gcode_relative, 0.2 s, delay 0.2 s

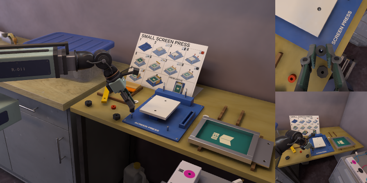R 455 -442 83, 26 -45 -85, -86 -51 1, 20. Base. Camera -399 -952 644, 78 44 -45, 51 -86 4

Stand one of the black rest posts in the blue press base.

G91 G1 X0.0 Y-0.1 Z-6.1 A0.0 B0.0 C0.0 S0.0
